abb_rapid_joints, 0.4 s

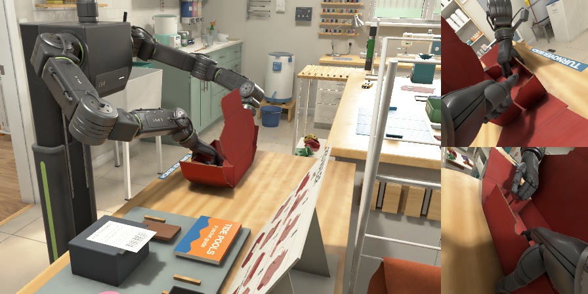R joints 62 37 -94 111 30 -54 56, 463 -31 13, 2 2 -100, 82 57 2, 67, tips 13 -2 105, 20 79 105, 6 78 104, -8 34 54, -18 33 49. L joints 63 39 -77 78 106 -64 -62, 518 127 47, -7 -1 -100, 1 100 -1, 0, tips 54 -80 67, 19 -41 60, 5 -42 62, -10 -38 58, -24 -38 51. Torso joints 759. Base. Camera 879 -1169 535, -29 89 -34, 95 31 2
T_ROB_R: MoveAbsJ [62.2,36.7,-94.1,110.7,29.7,-53.6,56.5], vmax, fine, tool0;
T_ROB_R: g_MoveTo 67.4;
T_ROB_R: Set_thumb [12.9,-1.7,104.8];
T_ROB_R: Set_index [19.8,78.8,105.0];
T_ROB_R: Set_middle [5.5,77.7,103.8];
T_ROB_R: Set_ring [-7.9,33.7,54.4];
T_ROB_R: Set_little [-18.1,33.2,48.9];
T_ROB_L: MoveAbsJ [63.4,38.9,-76.9,78.0,106.1,-64.1,-61.8], vmax, fine, tool0;
T_ROB_L: g_MoveTo 0.0;
T_ROB_L: Set_thumb [54.2,-80.0,67.3];
T_ROB_L: Set_index [19.0,-41.5,59.8];
T_ROB_L: Set_middle [4.5,-41.8,61.8];
T_ROB_L: Set_ring [-10.0,-38.4,57.6];
T_ROB_L: Set_little [-24.5,-37.9,51.0];
Set_torso [759.3];
Set_base [0.0,0.0,0.0];

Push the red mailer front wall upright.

T_ROB_R: MoveAbsJ [62.3,36.1,-94.6,109.1,31.6,-53.4,55.4], vmax, fine, tool0;
T_ROB_R: g_MoveTo 67.3;
T_ROB_R: Set_thumb [12.9,-0.9,104.9];
T_ROB_R: Set_index [19.6,78.9,104.8];
T_ROB_R: Set_middle [5.3,76.5,105.6];
T_ROB_R: Set_ring [-7.9,33.8,54.6];
T_ROB_R: Set_little [-17.9,33.2,48.9];
T_ROB_L: MoveAbsJ [63.0,38.4,-77.5,77.6,105.8,-64.5,-61.5], vmax, fine, tool0;
T_ROB_L: Set_thumb [54.2,-79.9,67.4];
T_ROB_L: Set_index [19.0,-41.4,59.8];
T_ROB_L: Set_middle [4.2,-41.7,62.4];
T_ROB_L: Set_ring [-10.0,-39.3,58.5];
T_ROB_L: Set_little [-24.5,-38.2,51.4];
Set_torso [758.1];
